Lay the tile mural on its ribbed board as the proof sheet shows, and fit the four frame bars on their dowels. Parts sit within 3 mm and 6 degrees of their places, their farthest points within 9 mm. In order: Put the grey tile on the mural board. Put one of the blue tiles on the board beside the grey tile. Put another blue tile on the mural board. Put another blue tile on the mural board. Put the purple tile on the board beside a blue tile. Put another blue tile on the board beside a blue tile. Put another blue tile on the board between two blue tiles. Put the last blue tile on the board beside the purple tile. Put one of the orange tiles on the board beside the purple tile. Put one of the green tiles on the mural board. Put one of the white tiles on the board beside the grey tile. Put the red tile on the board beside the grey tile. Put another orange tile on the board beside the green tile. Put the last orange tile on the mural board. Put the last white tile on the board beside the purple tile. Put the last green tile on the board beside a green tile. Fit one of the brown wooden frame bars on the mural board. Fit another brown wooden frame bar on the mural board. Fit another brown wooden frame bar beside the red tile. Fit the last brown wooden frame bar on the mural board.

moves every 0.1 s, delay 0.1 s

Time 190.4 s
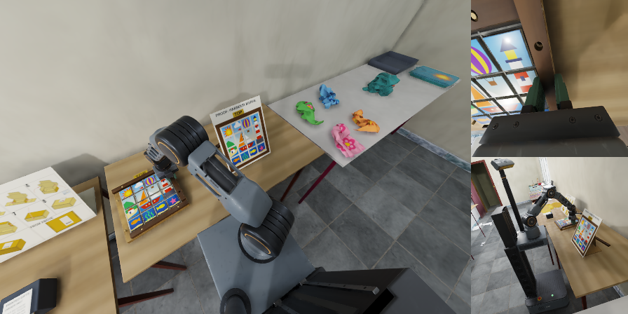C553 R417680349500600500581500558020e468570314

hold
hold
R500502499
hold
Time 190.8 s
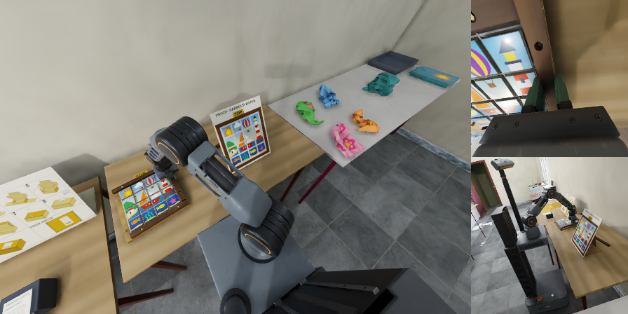C553 R417681349500600500581500558020e468571314

R500500500500500500500
hold
hold
hold
R500499500500500500510
R500499500500500500507
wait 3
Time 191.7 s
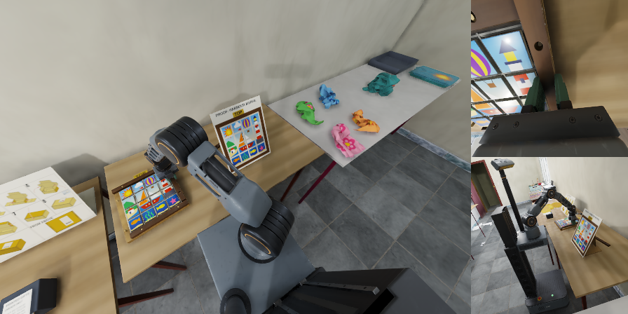C553 R417681349500600500581500559023e468571314

hold
hold
R502496498
R504490495
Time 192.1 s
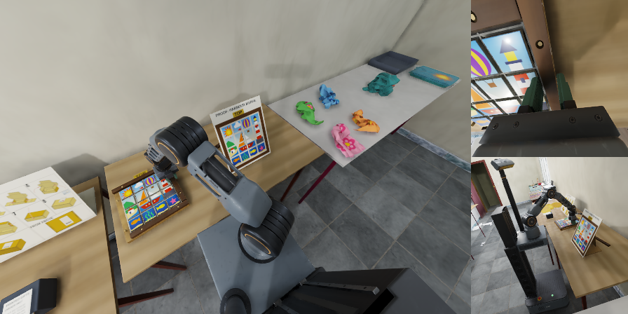C553 R417680349500600500581500559027e468571314

R506490492
R507495491
R505500494
hold
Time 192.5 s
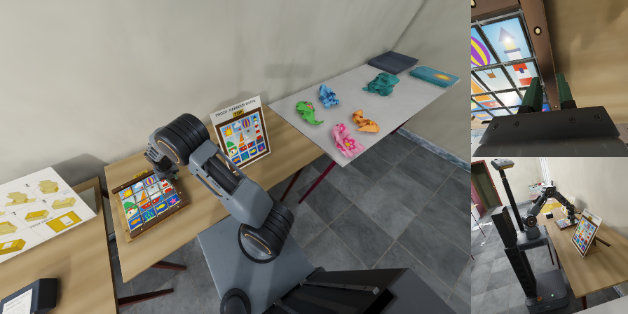C553 R419677346500600501581500559027e470567312

hold
R500500500500500500485
hold
hold
hold
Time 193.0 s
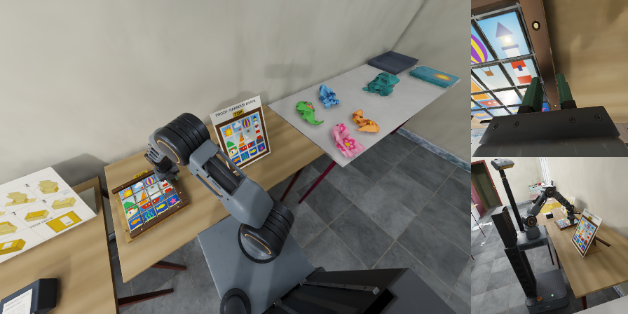C553 R420678345500600500581500559024e470567312

hold
hold
hold
R500503500
R500508500
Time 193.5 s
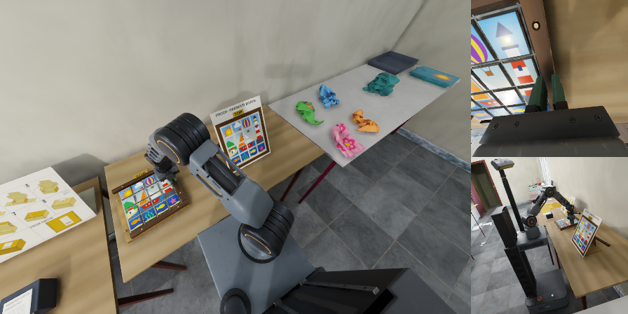C553 R420678345500600500581500559012e470567312

R500511500
R500511500
R500510500
R500513500
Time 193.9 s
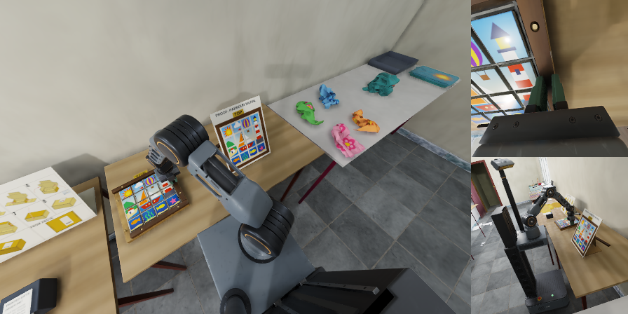C553 R420681345500600501581500559012e469569313

R500514500
hold
hold
R500506500
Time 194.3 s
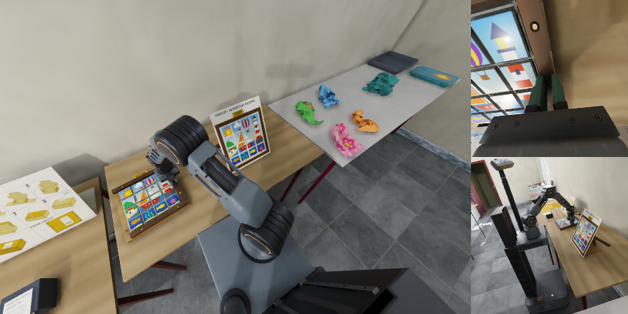C553 R419681346500600500581500559012e468569314

R500498500
R501494501500499500500
R504491504500496500500
R513490515498488498500
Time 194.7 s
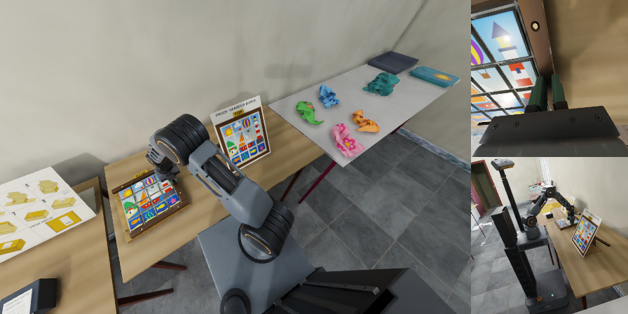C553 R420678346500600500580500561012e470568313

R523490527496478496527
R533491539495469493500
R540493546494463491500
R543496549495460490500
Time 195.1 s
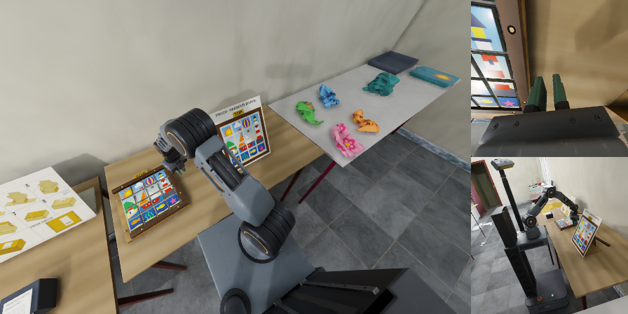C553 R431675358508600495554499584019e474568318

R543498551497459489500
R543499551498459488500
R543499552500459488500
R543500553502458489500
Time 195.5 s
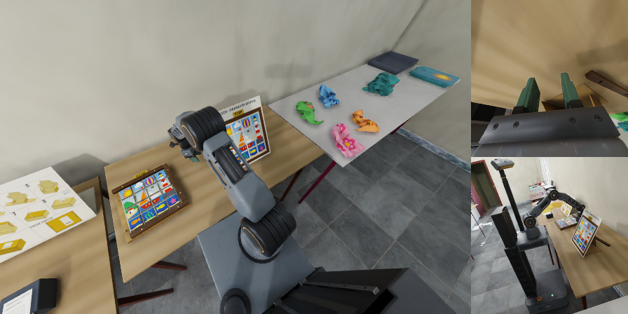C553 R449674380525597500497500600039e479573328

R541500553503459489500
R538500549505462490500
R533500544505466491500
R522500530504476494500
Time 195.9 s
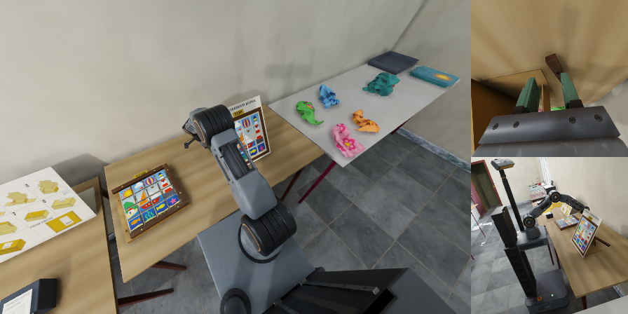C553 R465675401532592522443500582039e485575334

R511501517503487497500
R504501507502494499500
hold
R500500500
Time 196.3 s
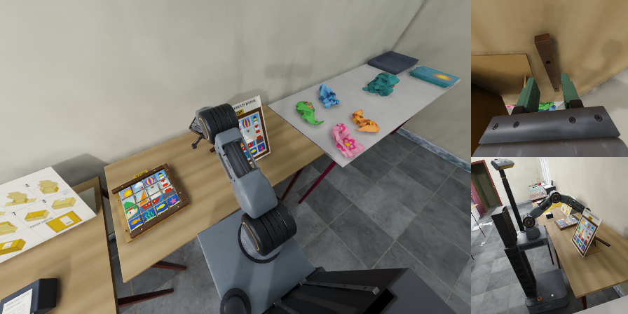C553 R470675408531590531429500571039e488576336

hold
hold
hold
hold
R497511499
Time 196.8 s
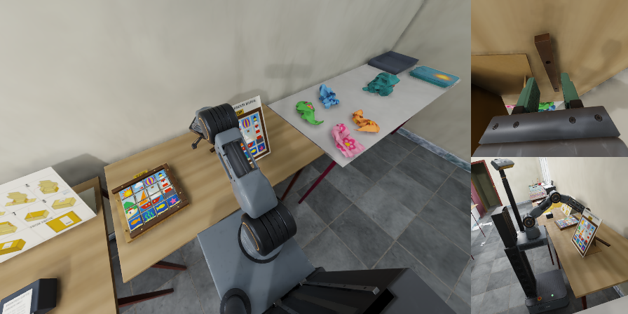C553 R470675408531590531429500571039e488576336

R495522498
R496525499
R499521500500500500472
R500513500
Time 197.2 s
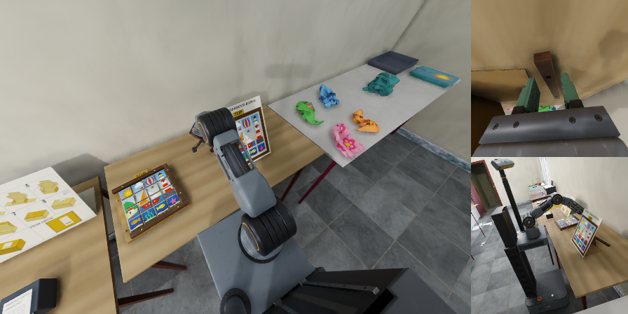C553 R468684408531590531429500571039e486582338

R500506500
hold
hold
hold
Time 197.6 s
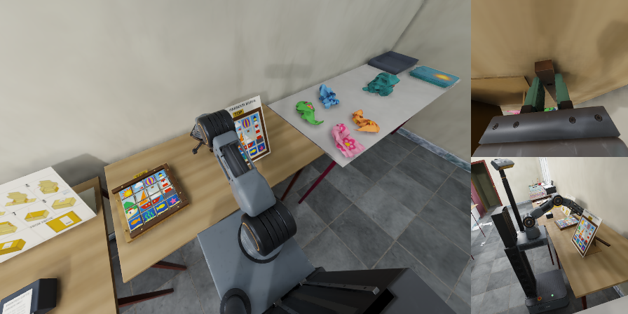C553 R468685408531590531429500571021e486583339

hold
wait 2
R499493498
R495486495500498500500
R485478486500494500500
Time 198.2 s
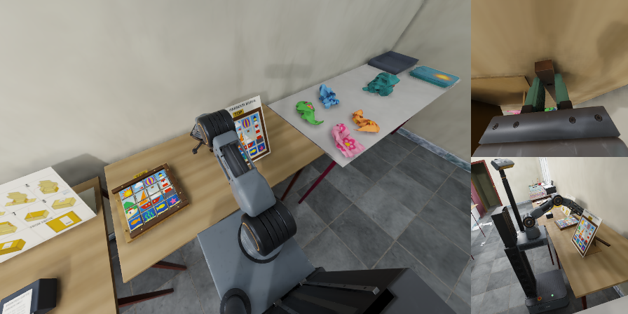C553 R468685407531590531429500571020e486582338

R474474476500491500500
R464476465500487500500
R457483457500484500500
R454491453500482500500
